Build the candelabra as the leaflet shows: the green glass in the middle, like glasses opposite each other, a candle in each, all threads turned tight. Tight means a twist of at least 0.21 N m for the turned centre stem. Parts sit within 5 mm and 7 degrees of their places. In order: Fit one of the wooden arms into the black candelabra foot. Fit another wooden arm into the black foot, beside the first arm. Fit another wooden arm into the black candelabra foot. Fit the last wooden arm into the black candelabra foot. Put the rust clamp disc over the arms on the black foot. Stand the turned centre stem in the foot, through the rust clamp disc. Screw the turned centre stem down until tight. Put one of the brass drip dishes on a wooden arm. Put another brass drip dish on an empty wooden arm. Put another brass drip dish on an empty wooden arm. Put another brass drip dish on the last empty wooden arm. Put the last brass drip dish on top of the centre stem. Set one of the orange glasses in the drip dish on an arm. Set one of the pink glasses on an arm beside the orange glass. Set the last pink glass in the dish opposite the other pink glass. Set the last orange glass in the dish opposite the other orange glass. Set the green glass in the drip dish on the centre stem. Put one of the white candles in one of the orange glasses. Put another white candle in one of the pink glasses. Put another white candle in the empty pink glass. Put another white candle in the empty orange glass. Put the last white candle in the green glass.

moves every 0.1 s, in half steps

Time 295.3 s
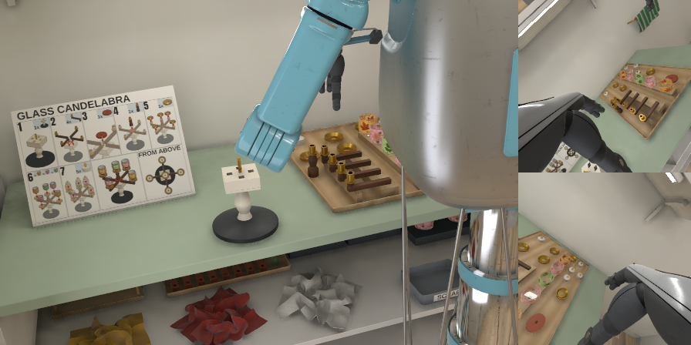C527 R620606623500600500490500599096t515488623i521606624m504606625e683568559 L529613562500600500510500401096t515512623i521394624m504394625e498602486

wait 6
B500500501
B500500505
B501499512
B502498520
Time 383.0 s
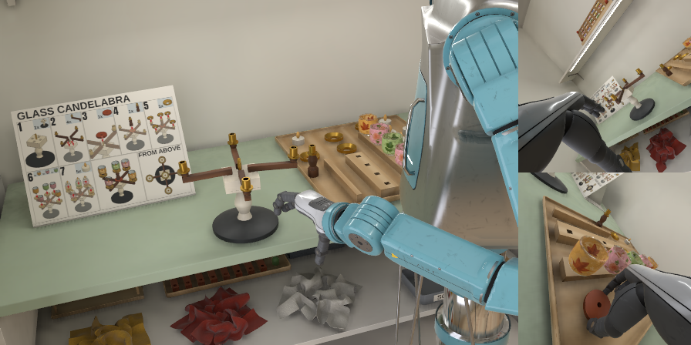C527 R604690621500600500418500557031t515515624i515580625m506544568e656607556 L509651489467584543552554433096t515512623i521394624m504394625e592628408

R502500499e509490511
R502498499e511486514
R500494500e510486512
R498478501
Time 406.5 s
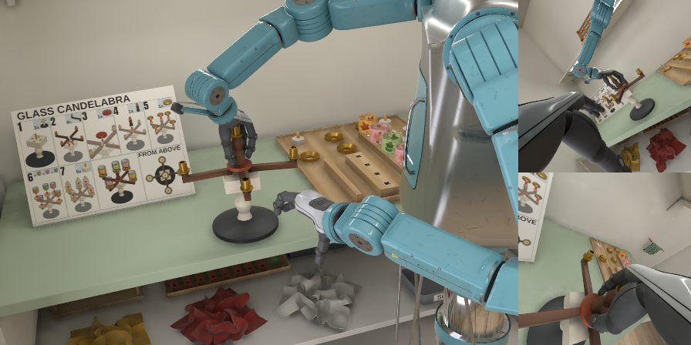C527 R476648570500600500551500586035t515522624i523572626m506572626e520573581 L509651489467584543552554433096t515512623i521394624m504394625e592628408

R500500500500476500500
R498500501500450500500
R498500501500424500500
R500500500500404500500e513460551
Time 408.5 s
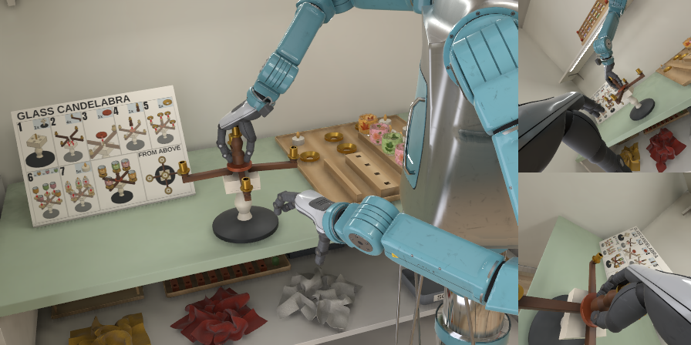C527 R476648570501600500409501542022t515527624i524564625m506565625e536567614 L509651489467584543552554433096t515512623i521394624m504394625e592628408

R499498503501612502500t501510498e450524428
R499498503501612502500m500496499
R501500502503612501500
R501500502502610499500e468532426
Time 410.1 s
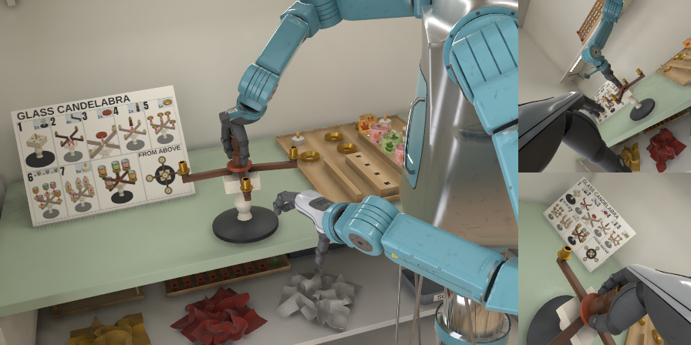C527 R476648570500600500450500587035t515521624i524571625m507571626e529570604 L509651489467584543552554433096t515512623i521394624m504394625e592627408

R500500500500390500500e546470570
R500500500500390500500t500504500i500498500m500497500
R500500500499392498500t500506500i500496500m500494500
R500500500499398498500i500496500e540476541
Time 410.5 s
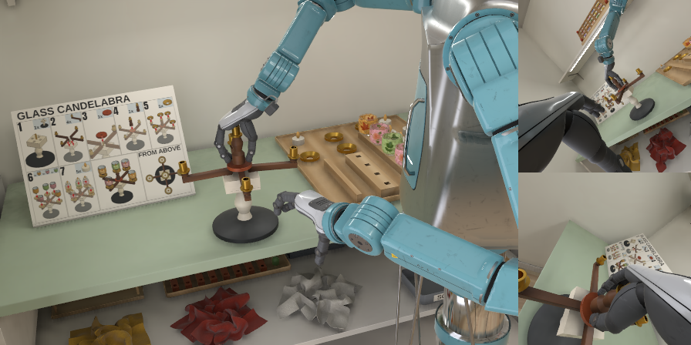C527 R476648570501600501402500522031t515524625i524570625m507570626e540565618 L509651489467584543552554433096t515512623i521394624m504394625e592628408

R501500502500422500500t500505500i500496500m500494500
R498498501498454501500t500505500i500496500m500494500e516494514
R499500498497500499500t500501500i500499500m500499500
R500500500500540500500t500505498i499499499m500498498
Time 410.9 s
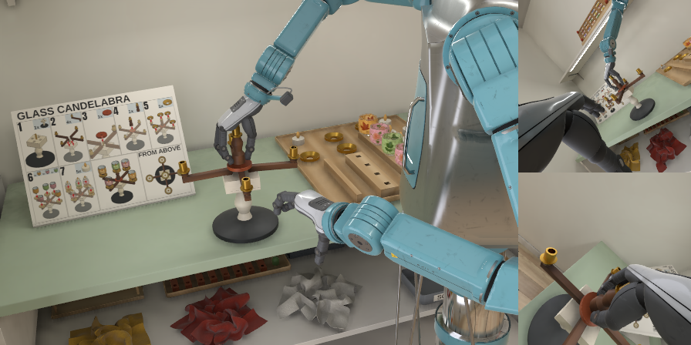C527 R476648570501600500403501477023t515527625i524567626m507565626e543563622 L509651489467584543552554433096t515512623i521394624m504394625e592627408

R500500500500574500500t501509497i499497499m500496497
R499500498499598503500t502511497i499495499m500495498e462528462
R499500498499610503500
R497498499501612502500
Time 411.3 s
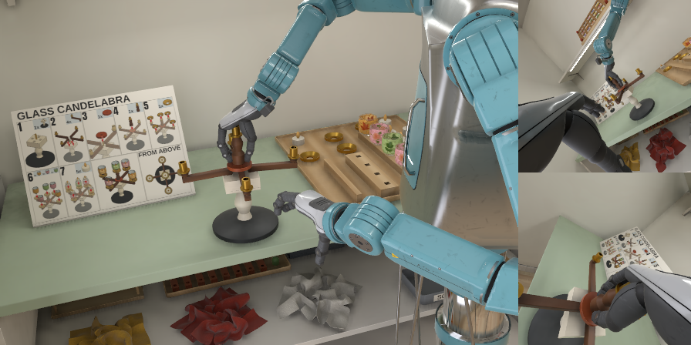C527 R476648570501600500409501541021t514529624i523566625m507564625e537569615 L509651489467584543552554433096t515512623i521394624m504394625e592628408

R497498499501614502500e447528422
R497498499501614502500e448518417
R497498499501614502500
R496498500503614501500e463526419
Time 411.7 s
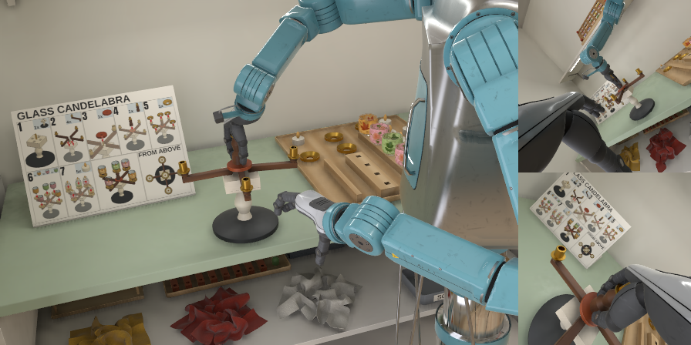C527 R476648570500600499470501595021t513528624i523565625m507564625e527575599 L509651489467584543552554433096t515512623i521394624m504394625e592628408

R497498502503612501500
R498498501503606501500t503508498i500498499m500497499
R498498501503580501500t502503500i500499500m500499500
R498498501501550502500t501500500i500501500m500501500
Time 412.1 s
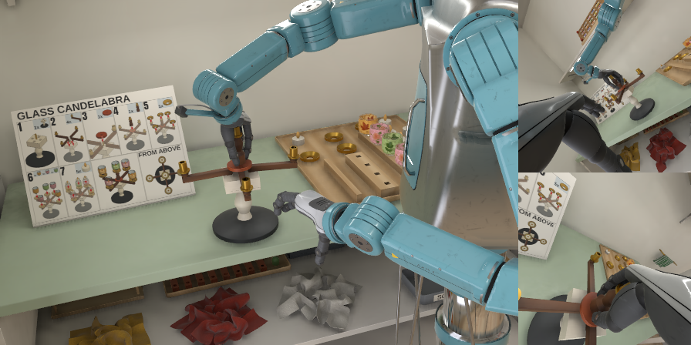C527 R476648570500600500536500593021t513528624i524565625m507564625e522581585 L509651489467584543552554433096t515512623i521394624m504394625e592628408

R499498503501526502500t501499500i500502500m500501500
Rt501499500i500502500m500502500
R498500501t501498500i500503500m500503500
Rt501496500i500505500m500506500
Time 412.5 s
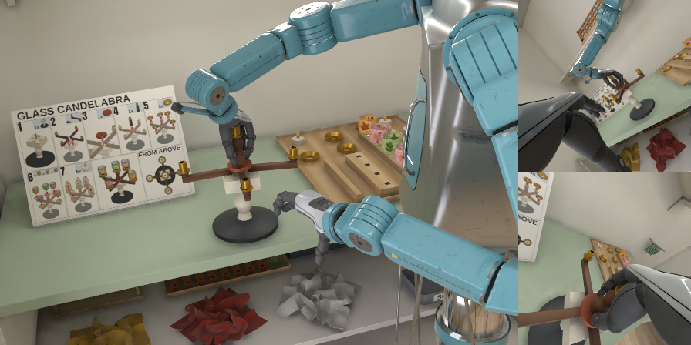C527 R476648570500600500551500586027t512525624i524568625m507566625e522581584 L509651489467584543552554433096t515512623i521394624m504394625e592628408

Rt502496500i500504500
R500500500500494500500
R500500500500472500500t502499500
R500500500500448500500t501500500m500501500e506482532
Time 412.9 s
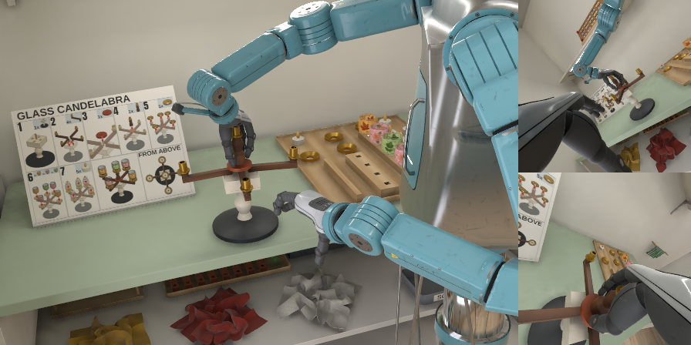C527 R476648570500600500543500590035t514521624i524572625m507571625e523581585 L509651489467584543552554433096t515512623i521394624m504394625e592628408

R500500500500420500500
R500500500499400498500
R500500500499392498500e524468568
R500500500500392500500
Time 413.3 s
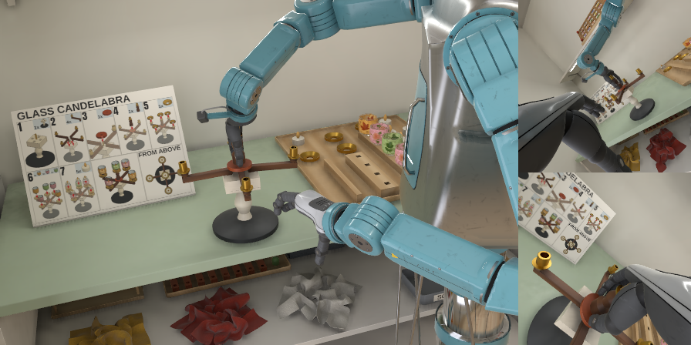C527 R476648570500600500485500599035t515521624i524572625m507572625e526575598 L509651489467584543552554433096t515512623i521394624m504394625e592627408

R500500500500390500500e537466574
R502500499499390498500
R502500499499390498500e549470571
R500500500499390498500t500504500i500497500m500496500
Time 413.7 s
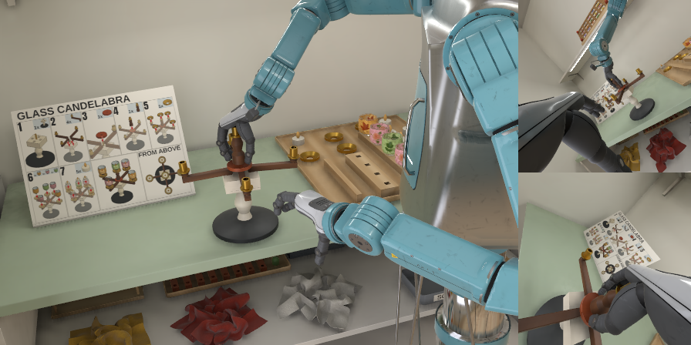C527 R476648570500600501412500547035t515521624i524572625m507572625e535568613 L509651489467584543551554433096t515512623i521394624m504394625e592628408

R500500500499392498500t500506500i500496500m500495500
R500500500500402500500i500496500m500495500e538472538
R500500500500428500500t500505500i500496500m500494500
R497498499498464501500t500502500i500496500m500495500e511496510
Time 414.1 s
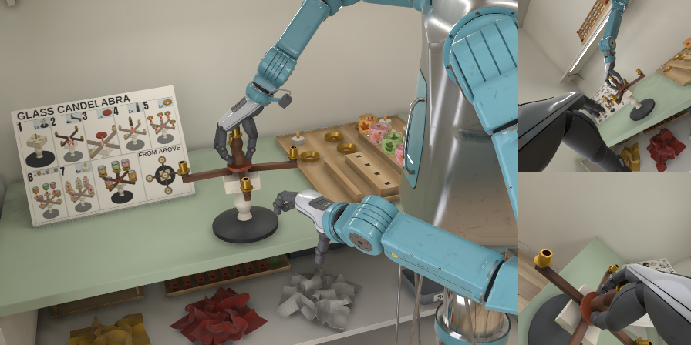C527 R476648570501600501402501479025t515526625i524567625m507566626e543563621 L509651489467584543552554433096t515512623i521394624m504394625e592627408

R500500500498508501500t500499500i500496500m500499500
R500500500500548500500t500504499i500501500m500498499
R500500500500580500500t501509498i500499499m499496498
R498500501500600500500t501512497i499497499m499494497
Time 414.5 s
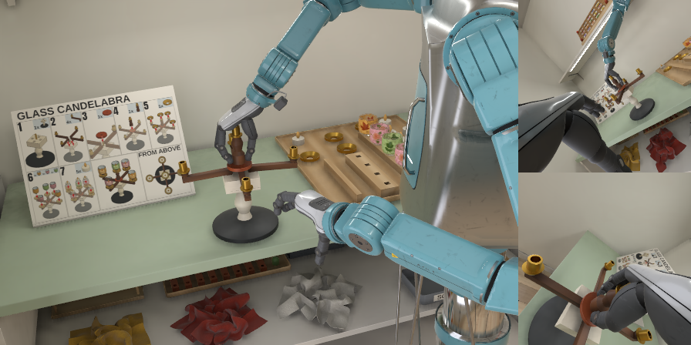C527 R476648570501600501400501507024t515527624i524566625m507566626e542568620 L509651489467584543552554433096t515512623i521394624m504394625e592628408

R498500501501610502500i499496499e452530445
R498500501501612502500m500494498e445524431
R498500501501612502500e448522424
R498498501501612502500e452520419
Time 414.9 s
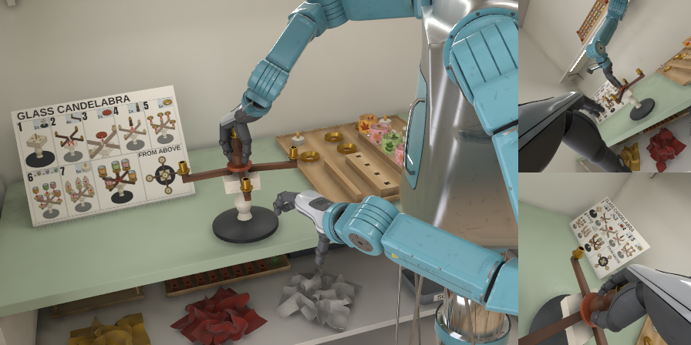C527 R476648570501600499430501571022t515527624i523565625m506565625e531574607 L509651489467584543552554433096t515512623i521394624m504394625e592628408

R498498501503612501500
R498500501503612501500e469526425
R499498503501610502500
R501498502501598502500t501507499i500498500m500496499
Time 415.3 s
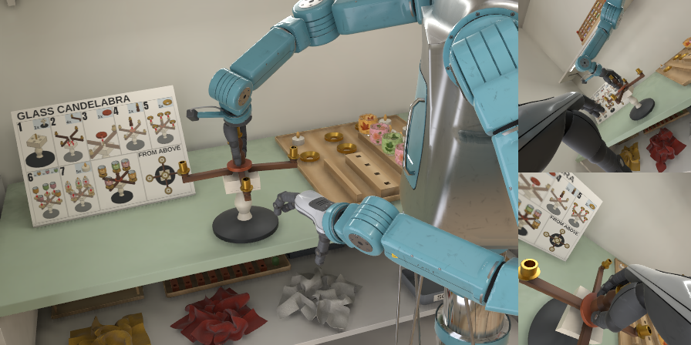C527 R476648570500600500516500599022t514527624i523565625m506565625e524580590 L509651489467584543552554433096t515512623i521394624m504394625e592628408

R501500502502572499500t501502500i500499500m500499500
R500500500502536499500t500499500i500501500m500501500
R500500500500490500500t500499500i500502500m500502500
R498500501500452500500t500499500i500503500m500502500e506484532
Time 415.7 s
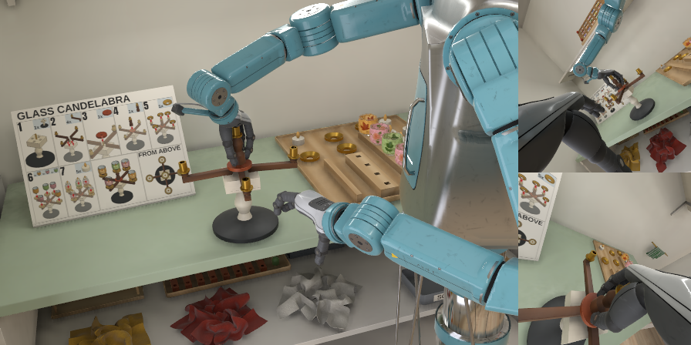C527 R476648570500600500543500590026t514525625i524566625m507566626e523582585 L509651489467584543552554433096t515512623i521394624m504394625e592628408

R499500503500420500500t500498500i500503500m500503500
R500500500500400500500t500496500i500504500m500505500
R500500500500392500500t501496499e526466571
R500500500500390500500t501498499i500502500
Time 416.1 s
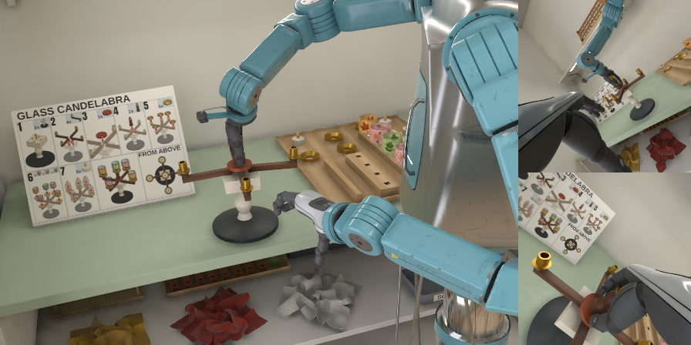C527 R476648570500600501475499597034t514522625i524570625m507571626e526576598 L509651489467584543552554433096t515512623i521394624m504394625e592628408

R500500500499390498500t501500500
R502500499499390498500i500501500m500500499e545470576
R500500500499390498500
R500500500499390498500t500504500i500497500m500495500e553472566
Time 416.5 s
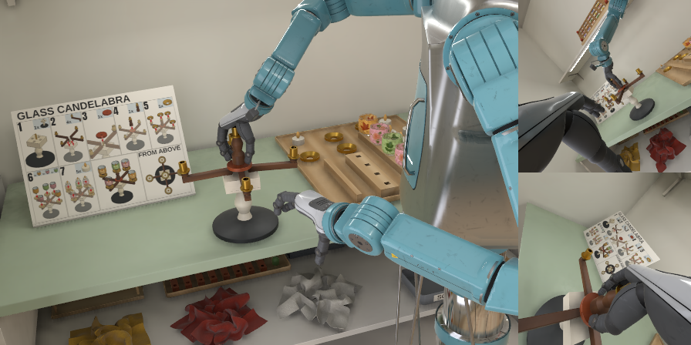C527 R476648570501600501412500547035t515521624i524572625m507571625e536570614 L509651489467584543552554433096t515512623i521394624m504394625e592628408

R500500500499392498500t500505500i500496500
R500500500499402498500t500505500i500496500m500495500e539472539
R498500501498428501500t500504500i500496500m500494500
R498500501498464501500t500504500i500496500m500499500
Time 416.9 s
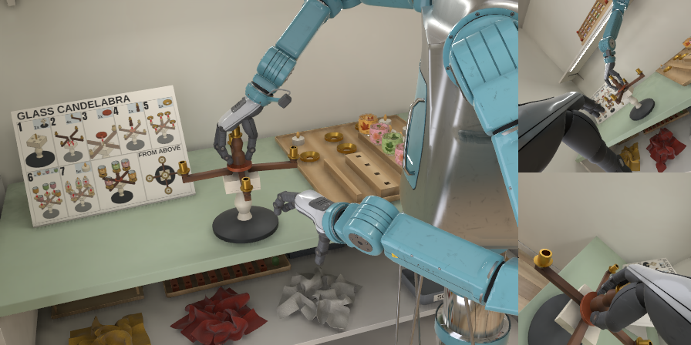C527 R476648570501600501401501484026t515526624i524568625m507566625e544565622 L509651489467584543552554433096t515512623i521394624m504394625e592628408

R500500500500508500500t500501500i501500500m500499500
R500500500500548500500t500504499i500499500m500498499e489514490
R500500500498580501500t501507498i499497499m500496498
R499500498499600503500t501508498i499496499m500495498
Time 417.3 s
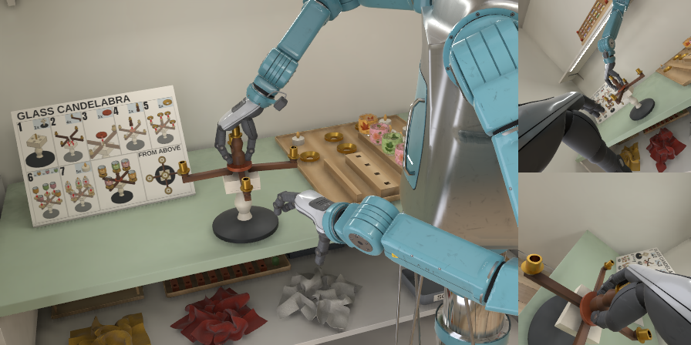C527 R476648570501600501400501498023t515528624i524567626m507565626e542567620 L509651489467584543552554433096t515512623i521394624m504394625e592628408

R499498498501608502500t502508498e451528444
R497498499501612502500t502509498i499496499e444520429
R497498499501614502500
R497498499501612502500t503510498
